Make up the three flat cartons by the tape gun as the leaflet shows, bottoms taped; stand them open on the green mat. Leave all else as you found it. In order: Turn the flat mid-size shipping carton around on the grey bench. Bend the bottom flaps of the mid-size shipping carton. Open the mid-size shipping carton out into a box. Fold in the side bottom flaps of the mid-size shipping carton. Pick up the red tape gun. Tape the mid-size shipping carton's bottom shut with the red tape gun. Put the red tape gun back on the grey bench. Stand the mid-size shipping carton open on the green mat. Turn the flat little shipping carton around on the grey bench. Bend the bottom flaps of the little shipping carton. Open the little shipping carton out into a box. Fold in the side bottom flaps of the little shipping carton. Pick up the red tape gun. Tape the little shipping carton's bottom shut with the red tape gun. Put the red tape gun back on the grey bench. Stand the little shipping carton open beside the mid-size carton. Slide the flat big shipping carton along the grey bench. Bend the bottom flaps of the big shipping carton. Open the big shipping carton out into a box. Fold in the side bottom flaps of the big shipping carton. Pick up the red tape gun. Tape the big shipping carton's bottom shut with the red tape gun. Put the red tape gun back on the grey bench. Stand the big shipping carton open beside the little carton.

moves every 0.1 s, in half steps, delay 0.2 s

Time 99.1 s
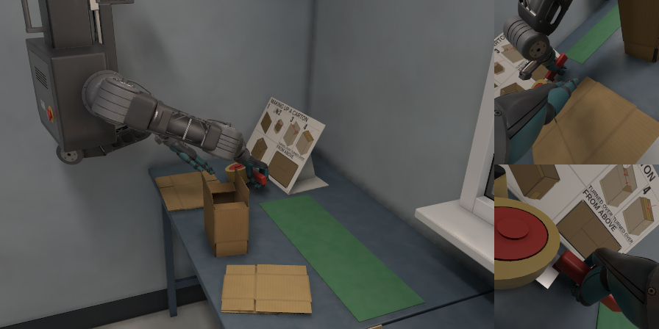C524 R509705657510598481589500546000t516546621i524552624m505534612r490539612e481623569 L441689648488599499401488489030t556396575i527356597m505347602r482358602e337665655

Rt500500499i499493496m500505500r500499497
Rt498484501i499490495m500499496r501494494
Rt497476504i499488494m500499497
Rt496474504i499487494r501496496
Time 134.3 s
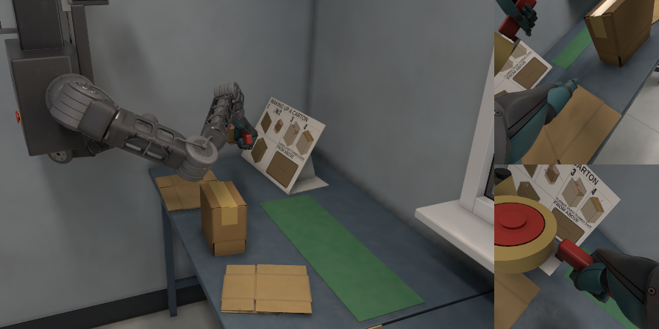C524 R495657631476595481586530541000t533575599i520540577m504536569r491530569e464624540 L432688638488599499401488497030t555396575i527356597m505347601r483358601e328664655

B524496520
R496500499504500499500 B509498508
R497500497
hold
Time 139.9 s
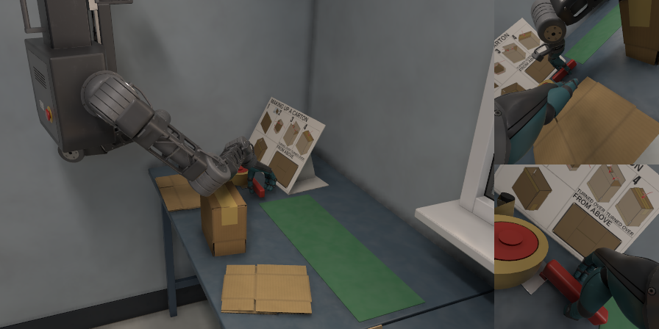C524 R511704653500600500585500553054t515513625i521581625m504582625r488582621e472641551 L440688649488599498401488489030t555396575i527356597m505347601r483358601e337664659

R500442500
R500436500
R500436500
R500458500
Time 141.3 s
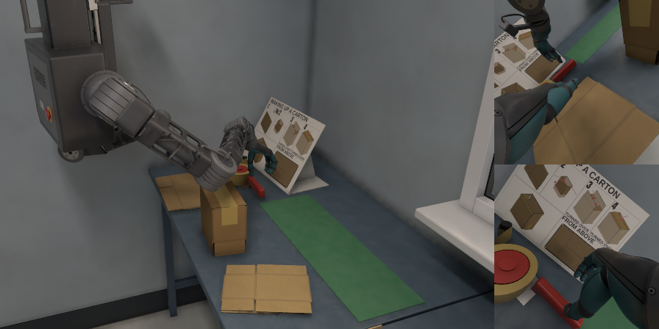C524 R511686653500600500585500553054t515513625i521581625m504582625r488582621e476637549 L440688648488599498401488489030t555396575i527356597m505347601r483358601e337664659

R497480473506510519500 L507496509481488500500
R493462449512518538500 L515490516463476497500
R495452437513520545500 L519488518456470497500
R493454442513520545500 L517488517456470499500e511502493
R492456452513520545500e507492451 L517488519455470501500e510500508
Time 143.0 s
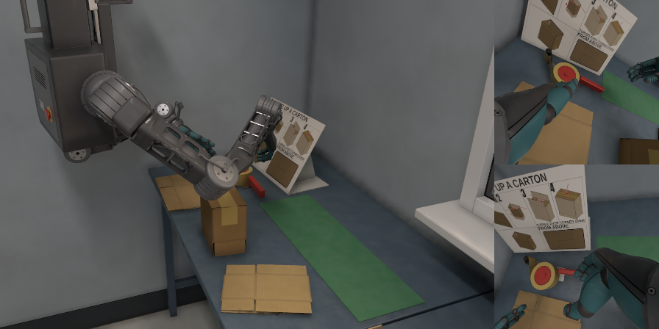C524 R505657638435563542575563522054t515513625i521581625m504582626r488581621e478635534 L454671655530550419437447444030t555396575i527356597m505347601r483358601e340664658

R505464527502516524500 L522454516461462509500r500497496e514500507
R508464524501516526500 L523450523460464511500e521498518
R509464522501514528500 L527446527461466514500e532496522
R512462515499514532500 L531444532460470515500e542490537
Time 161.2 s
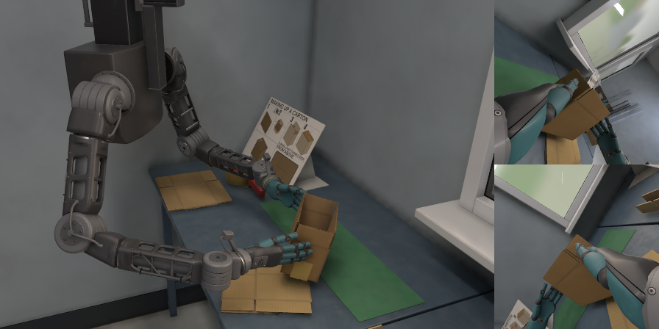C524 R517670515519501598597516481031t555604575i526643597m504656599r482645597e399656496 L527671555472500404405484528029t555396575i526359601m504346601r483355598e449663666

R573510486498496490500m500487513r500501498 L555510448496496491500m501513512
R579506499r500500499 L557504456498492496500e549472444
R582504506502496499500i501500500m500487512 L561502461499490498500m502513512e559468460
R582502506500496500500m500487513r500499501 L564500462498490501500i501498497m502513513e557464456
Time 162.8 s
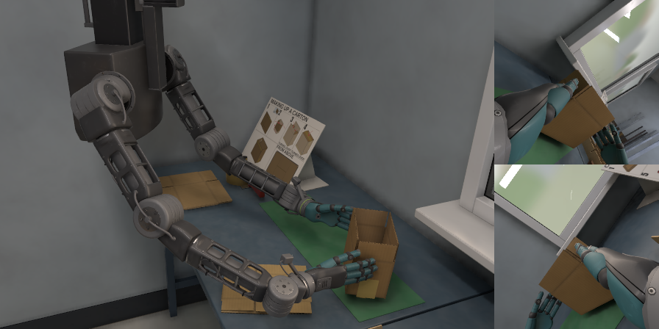C524 R555676503526501597596504474030t555604575i527643597m504653602r482645598e445646500 L560677536495501400400496505030t555396575i526357598m504346601r483355598e469652635

R501524517502498499500 L498522481499504498500e522476477
R501520517502496499500 L498518486i500501500m501514513
R500518513 L495512489i500501501
R500510509 L495506494497506499500
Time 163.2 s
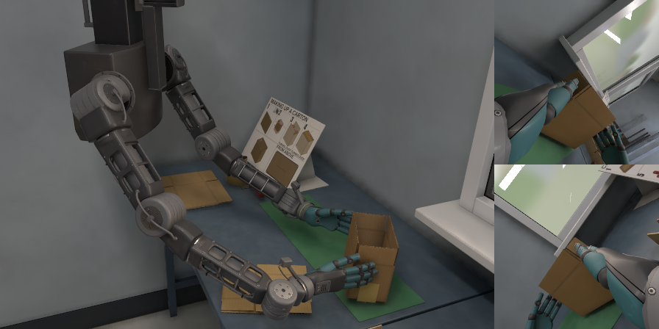C524 R556680504529501596596503471030t555604575i527643597m505654602r482645597e446645502 L561681535497501400400496503030t555396575i527355595m504347602r483355598e470650632

R497504503500496500500m499487513 L498502501497504499500m499513512e511494504
R495502498500498500500 L497500508498502501500m498512511e507502515
R494502492502498499500m499488511 L498500514500502500500e502506519
R497498488502500499500m498489509 L500500515498500501500m498507506e501506517
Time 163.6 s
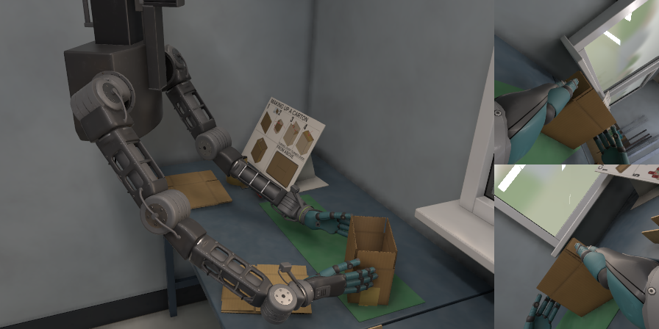C524 R556682503531501595595503469029t555604575i527643597m505651605r482645597e448644502 L561683536498501400400497502028t555396575i526356596m506350605r483355598e470649631

R496498491m498492506 L502500510498500501500m498503503
Rm498497502 Lm498499500
Rm499500499 L501500502m499497498
Rm499502498 Lm500495496
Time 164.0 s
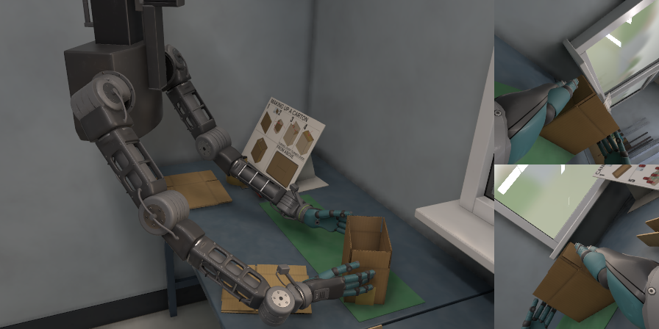C524 R556683501532501595595502468023t555604575i527643597m504640614r482645597e448644501 L561683538500500400400497500025t555396575i526356596m504358612r483355598e469651634

Rm500503497 Lm501494494
Rm500508493 Lm501494494
R493500503m501509492 L491498495m501495494
R481498511501502502500m501508493 L476496487501496502500m500497496
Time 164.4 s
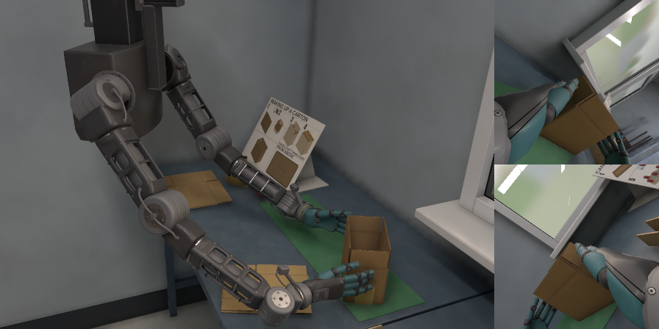C524 R555682501531500595595502469024t555604575i527643597m503642612r482645597e448643501 L561683539499500400400497501027t555396575i526356596m504352608r483355598e470650634

R475500518m501505495 L468498482e476518509
R481500520 L474502481e488508503
R495498518500502500500 L490500483e498500495
R503496516 L497496479e501496488
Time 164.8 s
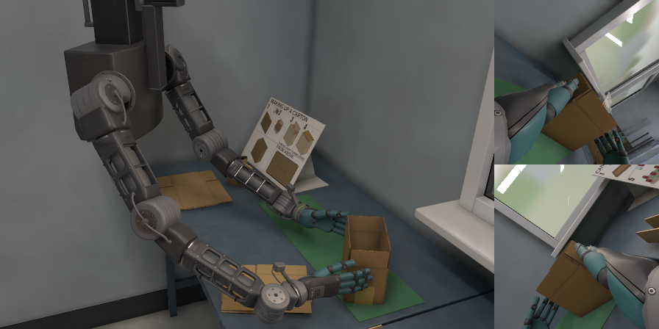C524 R552682503532501595595503468029t555604575i527643597m504652603r482645597e441649502 L557682536501501400400496499030t555396575i526356596m504347602r483355598e466653635

R502500514 L495498485e504494489
Rr500499501 Le504496494
Rm500497504r500499502 Lm501502503
Rm500496505 L499498494i500501501m501503504
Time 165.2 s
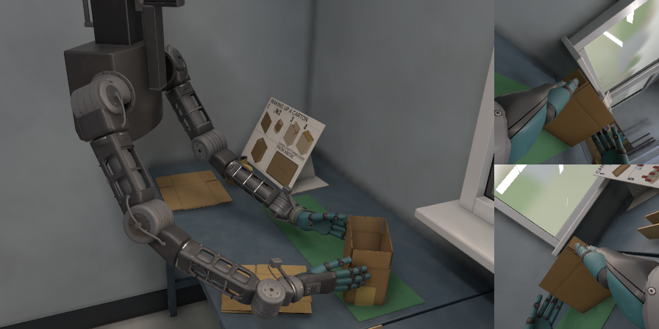C524 R552682505534501594594504466032t555604575i527644596m504656599r482646596e437651503 L556682533502501400400496498031t555396575i526356596m504344598r483354597e466653634

Ri500498502 Lm501504505
Li500501502m501505506
Ri500498502m500496505 Lm501506507r500502502
R500496504500492500500m500495505r500498502 L499494498497506499500m501506507
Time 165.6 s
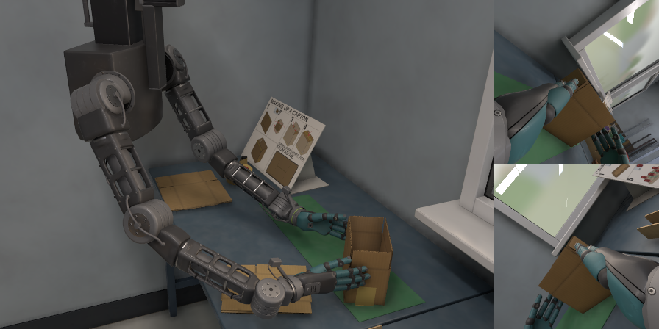C524 R552682506534501594594504466031t555604575i527644596m504656599r482646596e437652504 L556683533502501400400496498032t555396575i527356596m504343598r483354596e466653634

R497494499500488500500i500498502 L499492503497510499500i501500500m501507508r499502502
R500492496500486500500m500495506 L501490506498514501500i501501501m501507508
R505490498502486499500i500498503m500495506 L506490508500514500500i501500500m501507508e536488530
R510492502i500498503 L510492507500512500500i500500499m501507508e535484519
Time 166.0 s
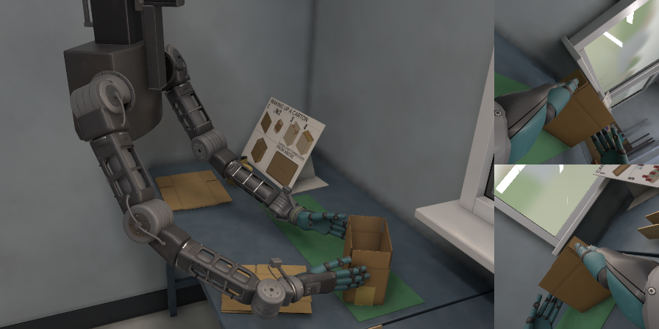C524 R551682505532501595595504468030t555604575i527643596m504655600r482645597e438651503 L556682534501500400400496499031t555396575i527356597m504344599r483355597e466653635

R511500506i500499502m500494506 L512498503i499500499m501507508e526484504
R509506505i500500501 L507504501499504498500i499500500r501499499e518488496
R504508500500498500500 L501508502499502498500m500507508e510494498
R499506494500500500500i500500499m500495506r500501499 L501506506500498500500e502500504
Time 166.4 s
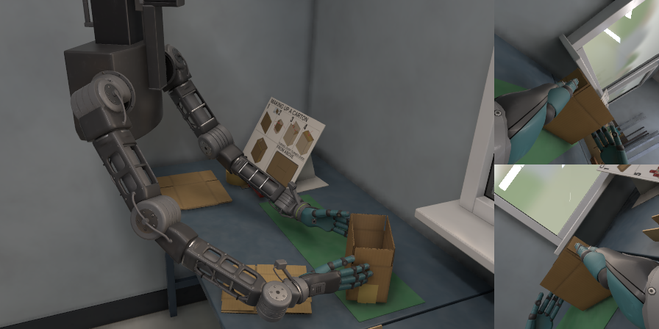C524 R553681504528500596596504472030t555604575i527642598m504654601r482644598e443647502 L558681536496501400400496504030t555396575i527357597m505346601r482356598e472651639

R497504488500504500500i500500499m500495505 L502502514500496500500e496506511
R498500486500504500500i500499500m499497503 L502500514500496500500m500503503e494506511
Ri500503496m500502498 Lm500499498e499504507
Rm500505495 Lm500496495
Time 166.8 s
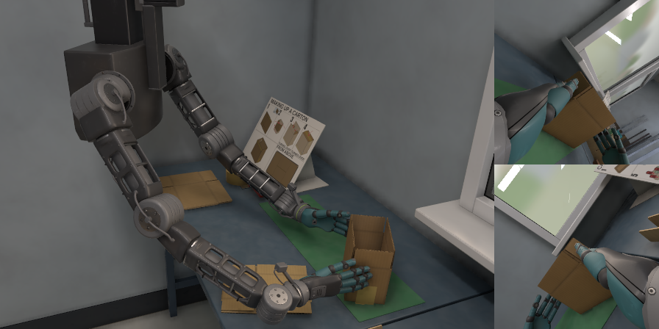C524 R553682503530500595595504470026t555604575i527640601m505649607r482645598e444646501 L559682538498501400400496502027t555396575i527356597m504352608r483355597e471651640

Lm500495494
Lm500496496
Rm500501499
R494500501500502500500 L494500501
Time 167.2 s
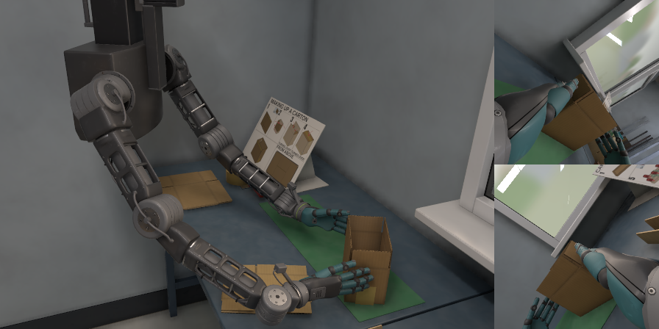C524 R553682501531500595595504469028t555604575i526640601m504652603r482645598e444646501 L559682539499501400400496501029t555396575i527356597m504349604r483355597e471651641

R468500506500504500500 L467498504500498500500
R438500513500504500500 L435498508500496500500
R421500519500504500500e390546500 L417498511498494501500e414548528
R427496514500506500500i500499500 L422492512497494499500e409542517
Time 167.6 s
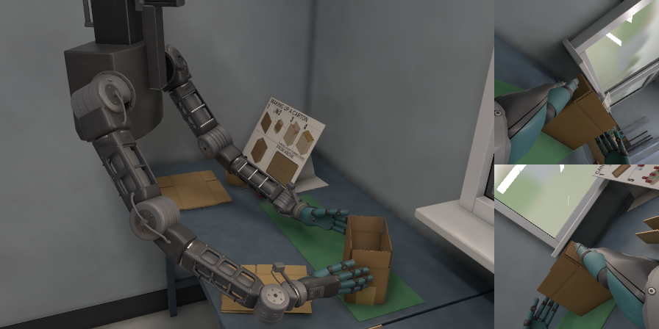C524 R552681502532501595595503468028t555604575i526641601m504653602r482645598e439649502 L557681539499501400400497501030t555396575i527356597m504347602r483355597e469653643

R444492503495508502500i500503496 L433484508496500491500e421530510
R456492496488508508500 L440480508492508482500e441518505
R468494488481508511500 L447476509487516471500e462510500
R480494481475510513500 L451472507484522461500e485504496
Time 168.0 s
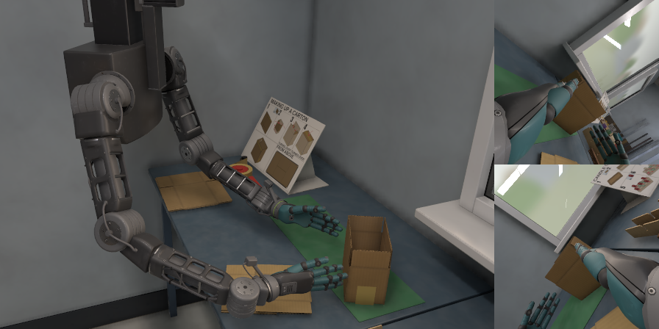C524 R536681504536503593593504464028t555604575i526639603m504653602r482645598e417657501 L541680541502500400400499498030t555396575i527356597m504347602r483355597e451662648

R491492476473510517500i501503496 L455470507484524457500e503500497
R494492477473510517500 L457468507486524456500
R495494474473510517500i500499500 L458470508488526455500
R494494477473508517500i500503496 L458470508488526455500
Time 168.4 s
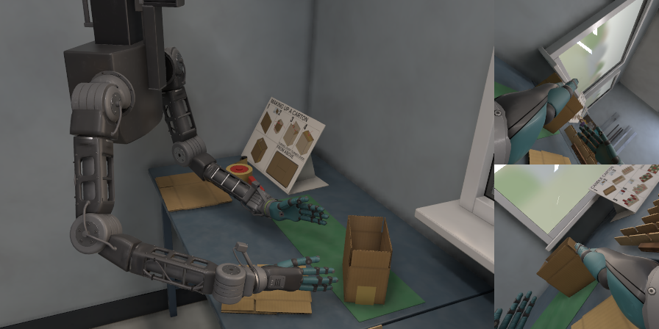C524 R532680500541523588590506456028t555604575i526641601m504653602r482645598e406654494 L529674543487492401404525511030t555396575i526356597m504347602r483355597e446663648

R495490476473506517500 L460470509491526456500
R495490476473506517500 L458470510495526456500
R498488477471506518500 L457474513504526456500e536492530
R497486479468504517500i500499500 L458474515510524456500e536490541
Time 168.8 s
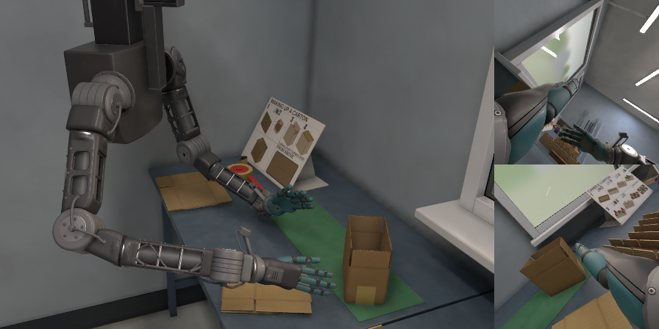C524 R531679495542545579586508450028t555604575i526640601m504653602r482645598e401645481 L519668545466492406420556524030t555396575i526356597m504347602r483355597e451662648

R499484478467502515500i501503496 L459476517515524456500
R500484480469500514500 L462480517518524457500
R501482482468496512500 L464486518518524459500
R504476485468494508500 L467490519521522460500
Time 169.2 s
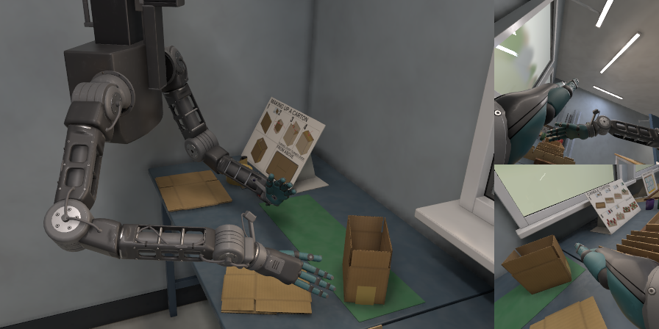C524 R530677489538566565584506445028t555604575i526639602m504653602r482645598e401636473 L510663548450512414448575540030t555396575i526356597m504347602r483355597e458660655

R504474485467490504500i500499500 L472498520526518462500
R504472489464486503500i500503496 L475504522531514462500
R506470493461482500500 L480512524534508464500
R507466497461478496500 L487520526538502467500
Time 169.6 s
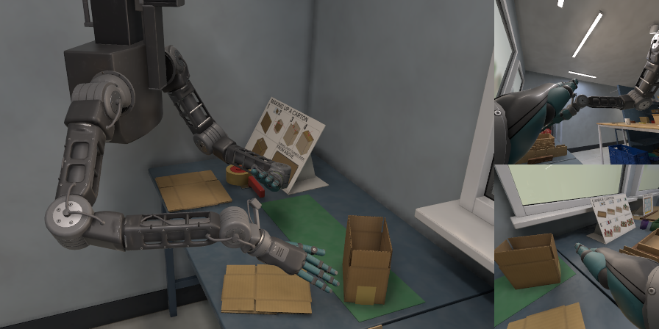C524 R530673485531582549586499448028t555604575i527640601m504653602r482645598e404632469 L502662553445541427479578559030t555396575i526356597m504347602r483355597e465657665

R506468499461472492500 L491528524541500470500
R506468499459470488500i500499500 L495534522540498473500
R504472498461468487500i500503497 L500542520534488478500
R504476498463466486500 L500550520527480483500
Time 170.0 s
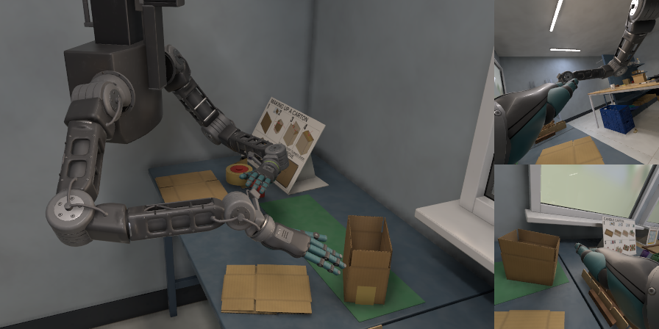C524 R532666484527592528592484465029t555604575i526641600m504653602r482645597e406627466 L500667559457571445499561579030t555396575i526356597m504347602r483355597e472650676

R500484496464466488500 L495554518527474488500
R498488492464466488500i500500499 L493556514528468489500
R496496486467464491500i500500499 L489554509524462491500e475508522
R493506481469464494500i501500500 L478556506519458493500e454526515
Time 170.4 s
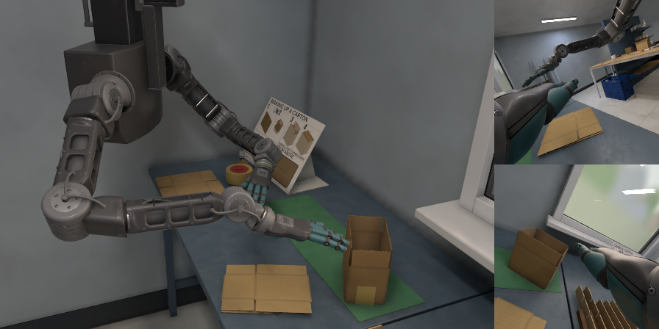C524 R533662482531595508595469495029t555604575i526643598m504653602r482645598e406621463 L500678563474587459495541591030t555396575i526356597m504347602r483355597e473647684

R488514475474466501500i501503496 L470552501514454496500e429540504
R487520471478466506500 L462548498510450498500
R486528465482470508500i499500500 L454542495512448497500
R484536461486472513500i500499500 L446538492514448496500
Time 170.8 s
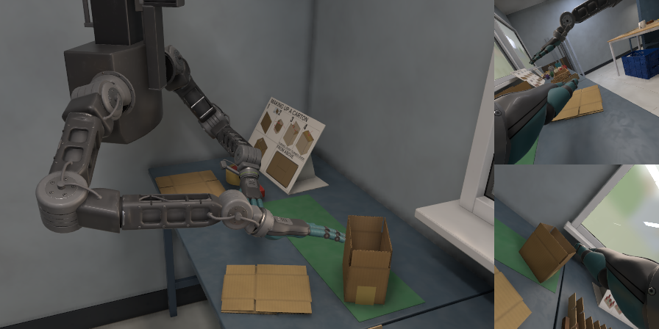C524 R532662479535594495591468527029t555604575i527641600m504653602r482645597e405613459 L496690565489594467469528591030t555396575i526356597m504347602r483355597e464651687

R481542458489470518500i500503496 L438534489512448497500
R482548456490470522500 L431530488507448497500
R480552452493470523500 L420528488507448497500e341514441
R478556448495468527500 L413526487506448495500e350496441
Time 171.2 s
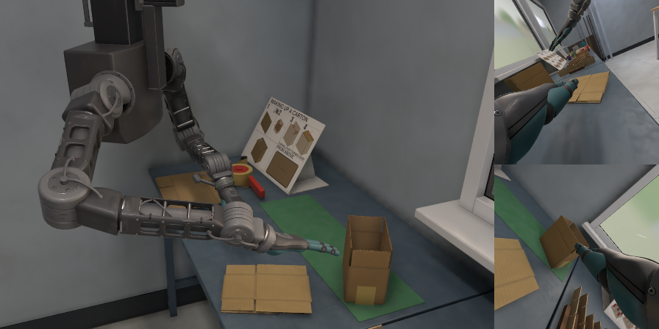C524 R528670470528596491584480550028t555604575i526639603m504653602r482645597e407612459 L486698563501596472438522575030t555396575i526356597m504347602r483355597e437662679

R477558445495468528500 L407524485507448492500e375484443
R479558444495468528500 L406522482510448489500e391476440
R477560445497468528500 L403522481513450485500e405470431
R478556448499472527500 L408518481512456483500e434476433
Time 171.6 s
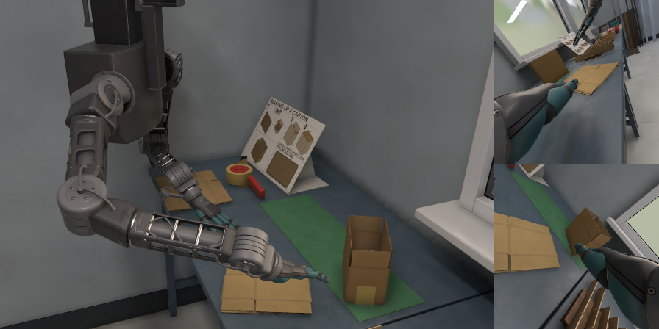C524 R523682459511599492573497569028t555604575i526641601m504653602r482645597e416618462 L468703561514597479415522548030t555396575i526356597m504347602r483355597e406663668

R485536467499482518500 L441508487509472487500e473488460
L482502495
hold
L501502502501500502500
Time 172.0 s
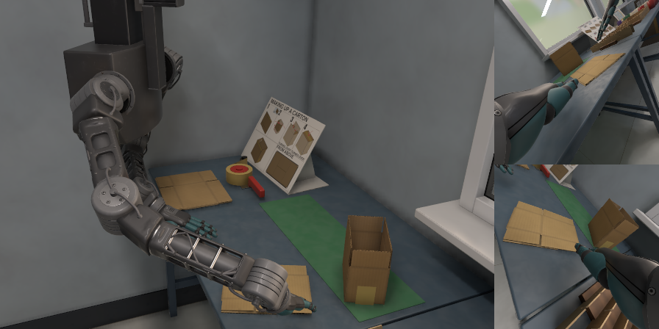C524 R517693450496600493557508582028t555604575i526641601m504653602r482645597e432621468 L451706558528596492407529523030t555396575i526356597m504347602r483355597e392658656

L500500500
Ri500499500
R502500499i501503496
hold
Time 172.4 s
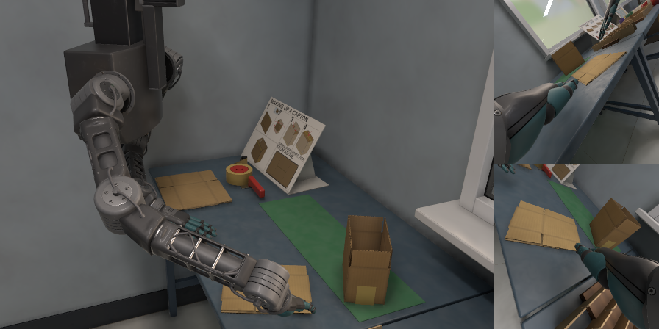C524 R517693450495600493557509582028t555604575i526640601m504653602r482645597e432621468 L451707558528596493407529522030t555396575i526356597m504347602r483355597e392658656

hold
hold
Ri500503496 B498498503
Ri500499500 B491494513
Ri500503496 L497500497 B481488527
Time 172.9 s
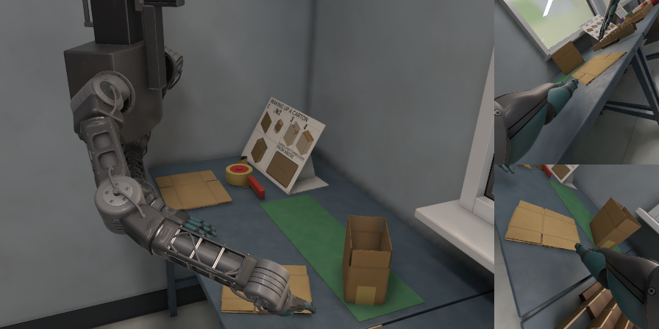C524 R518693450495600492557509582028t555604575i527641601m504653602r482645597e432621468 L451707558528596493407529522030t555396575i526356597m504347602r483355597e392658656

L493500499 B470482541
B461477553
B453474563
B446473570
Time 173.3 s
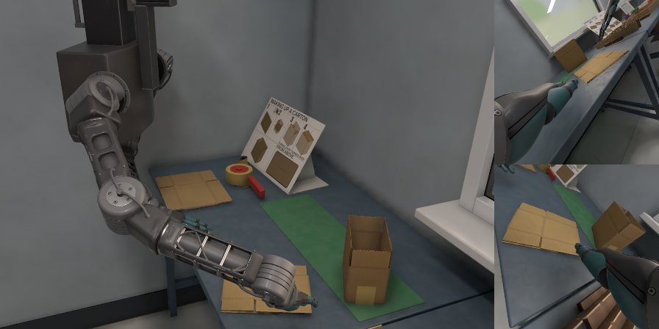C524 R520693455495600492551509586028t555604575i526640601m504653602r482645597e433621468 L446707558528596495406529516030t555396575i526356597m504347602r483355597e381658651

Ri500499500 B441474574
Ri500503496 B438477576
B438482575
B441486571
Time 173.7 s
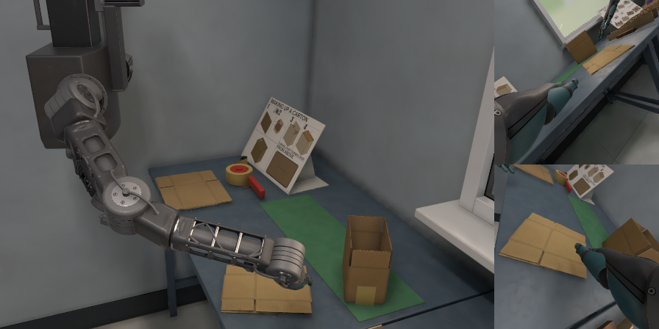C524 R523693473497600491533509594028t555604575i526640601m504653602r482645597e435621468 L429706559529596501404529497030t555396575i526356597m504347602r483355597e347658637

B447490564
Ri500499500 B455494554
Ri501503496 B465497543
B476499530
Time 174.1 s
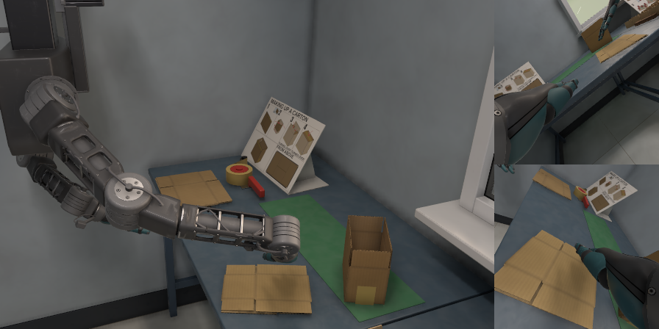C524 R518693497499600491512509599029t555604575i526641600m504653602r482645597e434621474 L409707562528596507407529477030t555396575i526356597m504347602r483355597e312658621

B488500515
Ri500503496
hold
Ri500499500
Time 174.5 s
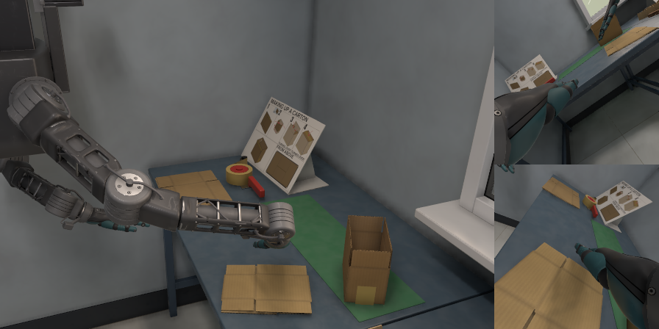C524 R514693509500600491503509600029t555604575i527641600m504653602r482645597e433621478 L399707563527596510410529468030t555396575i526356597m504347602r483355597e298658613

Ri500503496
hold
hold
Ri501503496
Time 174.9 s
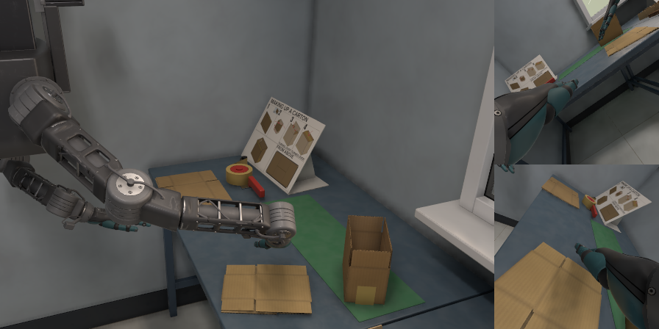C524 R515693509500600491503509600028t555604575i526639602m504653602r482645597e433621478 L400707563527596510410529468030t555396575i526356597m504347602r483355597e298658613

Rt505498501i500501499
Rt520479513i498492508m500493507r501497503
Rt520450532i497483515m500477517r502488511
Rt495423544i496474519m500467518r503478517
Rt451412536i497474515m500466513r504472518
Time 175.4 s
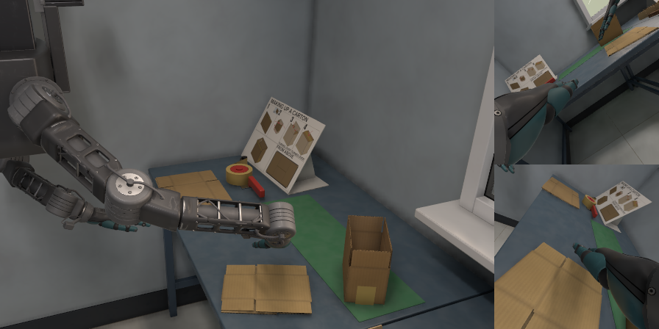C524 R515693509500600491503509600032t563598578i526639603m504651604r482644598e433621478 L400707563527596510410529468030t555396575i526356597m504347602r483355597e298658613

Rt446438519i498482509m500477507r503482510
Rt460466502m500488503r502485506
Rt484484497
Rt496492497i500502499m500503499r499500500
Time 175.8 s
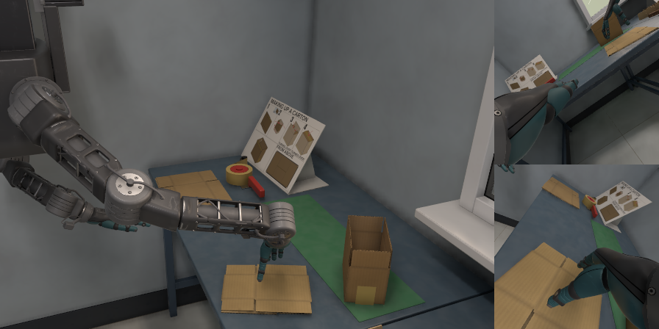C524 R515693509500600491503509600090t534504626i522606624m504611624r487615619e433621478 L400707563527596510410529468030t555396575i526356597m504347602r483355597e298658613

Rt497487495i501507497m500514496r498514494
Rt498487495i502506498m500514496r497514494
Rt498490496m500514495r498513493
Ri502506498m500514494r498513492
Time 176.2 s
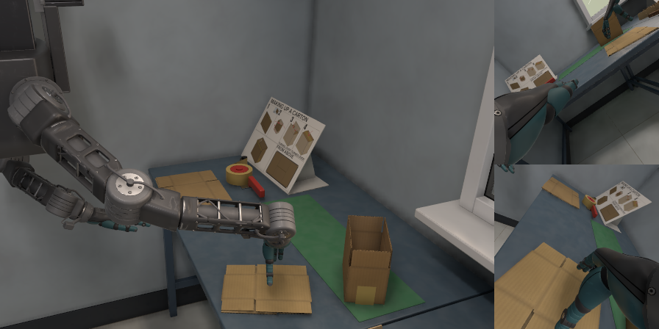C524 R515693509500600491503509600096t518486622i521606624m504613624r486614619e433621478 L400707563527596510410529468030t555396575i526356597m504347602r483355597e298658613

Ri501506497m500514493r499512491
Ri501506497m500513492r499512491
Ri500506497m500510493r499510491
Ri500506497m500507496r499507493
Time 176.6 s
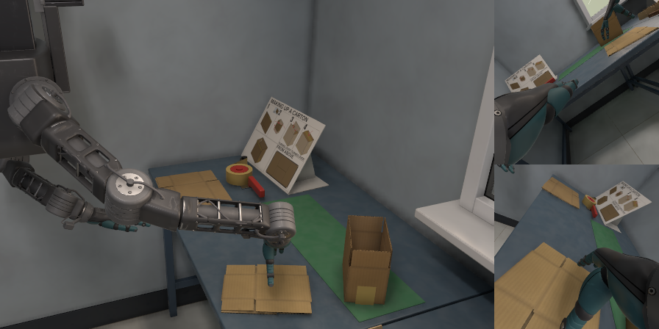C524 R515693509500600491503509600096t516477619i524613621m504632616r484632609e433621478 L400707563527596510410529468030t555396575i526356597m504347602r483355597e298658613

Ri501505497m500504498r499505495
Ri501505497m500504498
Ri501505496m500504497
Ri500505497m500504497
